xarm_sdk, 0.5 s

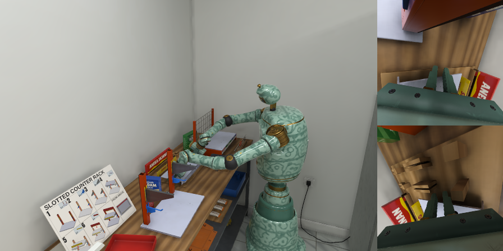R 627 -82 39, 49 -14 -86, -83 23 -51, 15. L 723 265 40, 54 -1 -84, 80 -30 51, 14. Base. Camera 333 1688 900, 17 -93 -31, -99 -17 -3
right.set_servo_cartesian([626.7, -82.4, 38.8, -149.1, -0.3, -105.7])
right.set_gripper_position(114)
left.set_servo_cartesian([722.8, 264.9, 40.4, 148.7, -8.9, 75.0])
left.set_gripper_position(110)
base.move(0.0, 0.0, 0.0)

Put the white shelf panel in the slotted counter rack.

right.set_servo_cartesian([631.6, -69.7, 32.5, -149.0, -0.3, -105.3])
right.set_gripper_position(121)
left.set_servo_cartesian([720.1, 255.5, 29.2, 150.1, -5.1, 71.6])
left.set_gripper_position(119)
base.move(0.0, -0.1, 0.0)
